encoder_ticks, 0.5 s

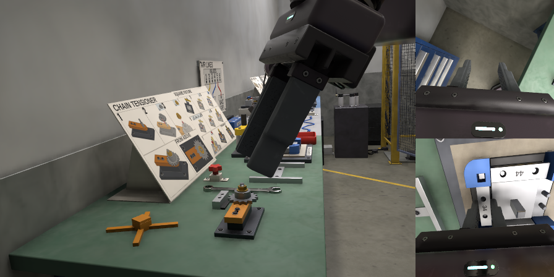R joints 77 112 -127 101 -41 -3 -83, 154 -557 40, 0 0 -100, -37 -93 0, 19. L joints -5 126 -23 137 -24 -13 -48, 412 350 253, 50 0 -87, 0 -100 0, 48. Torso joints 879. Base. Camera 468 627 319, -5 -98 -18, -99 7 -8
2919,3322,607,3199,1584,2009,1108,19,1996,3485,1787,3603,1779,1898,1503,48,879,0,0,2048

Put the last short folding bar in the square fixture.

2916,3332,621,3207,1574,2007,1107,34,1997,3486,1786,3603,1780,1898,1503,48,879,0,0,2048
